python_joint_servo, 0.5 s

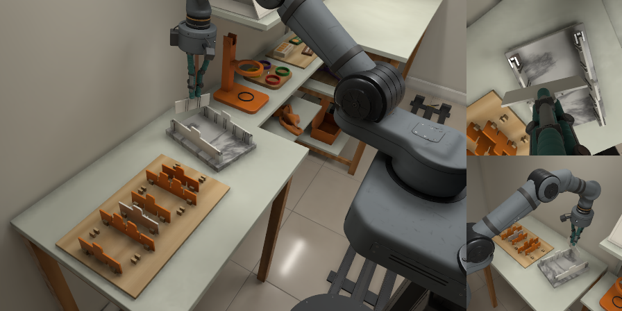R joints 10 1 53 61 -17 78 -44, 689 -99 959, 2 7 -100, 16 -98 -7, 8. Torso joints 795. Camera 139 644 1535, 36 -66 -66, -85 -53 7
arm.servo_j([0.176, 0.018, 0.930, 1.059, -0.303, 1.359, -0.774])
arm.gripper.move(0.008)
torso.move(0.795)

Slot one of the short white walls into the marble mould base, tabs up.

arm.servo_j([0.229, -0.003, 1.064, 0.823, -0.346, 1.491, -0.991])
arm.gripper.move(0.000)
